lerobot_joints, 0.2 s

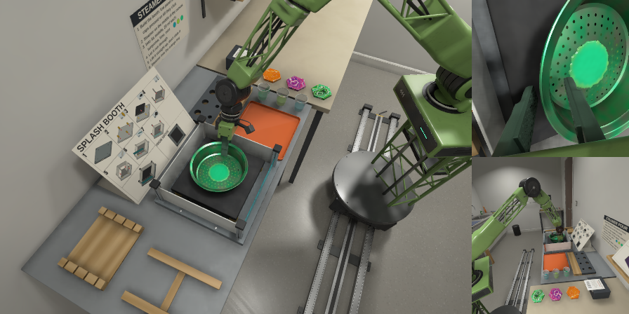R joints -5 50 101 48 28 -20, 909 154 106, 12 36 -93, 30 88 38, 36. Torso joints 728. Base. Camera 916 703 938, -4 -53 -84, -100 5 2
{"j1.pos": -4.7, "j2.pos": 50.5, "j3.pos": 100.9, "j4.pos": 48.1, "j5.pos": 27.8, "j6.pos": -19.6, "grip.pos": 35, "t1.pos": 727.8, "forward.pos": 0.0, "left.pos": 0.0, "turn_left.pos": 0.0}

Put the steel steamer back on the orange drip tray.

{"j1.pos": -4.7, "j2.pos": 50.5, "j3.pos": 100.8, "j4.pos": 48.0, "j5.pos": 27.8, "j6.pos": -19.5, "grip.pos": 0, "t1.pos": 727.8, "forward.pos": 0.0, "left.pos": 0.0, "turn_left.pos": 0.0}
